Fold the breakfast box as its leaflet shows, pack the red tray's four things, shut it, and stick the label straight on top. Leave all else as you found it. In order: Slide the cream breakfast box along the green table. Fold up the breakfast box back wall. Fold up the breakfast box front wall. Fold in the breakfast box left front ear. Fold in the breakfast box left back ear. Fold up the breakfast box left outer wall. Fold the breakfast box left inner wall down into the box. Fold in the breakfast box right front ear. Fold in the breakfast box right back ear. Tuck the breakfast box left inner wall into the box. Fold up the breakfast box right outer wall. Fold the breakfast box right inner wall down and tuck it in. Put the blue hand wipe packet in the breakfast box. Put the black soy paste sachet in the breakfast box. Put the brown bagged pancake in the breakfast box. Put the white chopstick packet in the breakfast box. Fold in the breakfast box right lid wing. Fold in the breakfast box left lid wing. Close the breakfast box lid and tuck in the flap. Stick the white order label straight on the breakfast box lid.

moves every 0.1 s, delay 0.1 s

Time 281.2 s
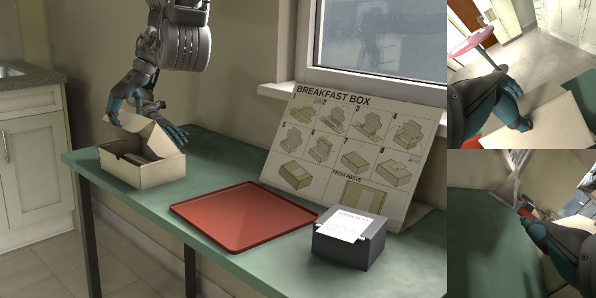C520 R456633606519595474557468424029t555604575i526643597m504653602r483644598e451511653 L433593564500598518575487565061t515491625i521415625m504415625r488415621e481533486

hold
Lt500493499i500504500m500503500
Li500503500m500505500r500504500
Lt500495500r500505500
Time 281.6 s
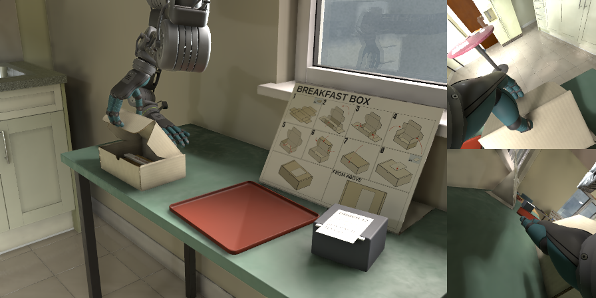C520 R456633606519595474556468424029t555604575i526643597m504653602r483644598e452511652 L433593564500598518575487565057t515490624i521420625m504415625r487418621e481533486

R499501497 Lt500497500i500499500m500504499
R498502492500499500500 Lt500498500r501503500
R498503488 L501501498t500498500
R498504485500499500500 L503501496t500498500i500499500m500503499
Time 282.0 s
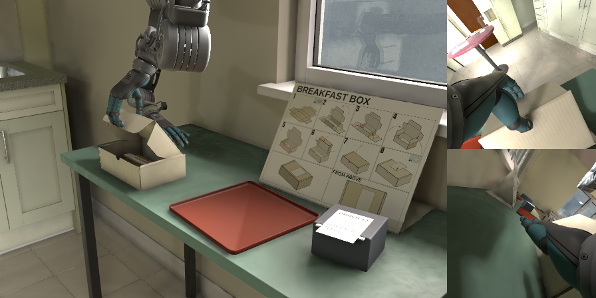C520 R456633604519595474556468424029t555604575i526643597m504653602r483644598e451512652 L433593564500598518575488565057t515490624i521421625m504416626r487420621e481533486

R497504486 L505503493500499500500m500502500
R496502489 L505504491t499498500i500499500r500502500
R497501494 L504506493501499499500
R497501495 L502509496t499499500
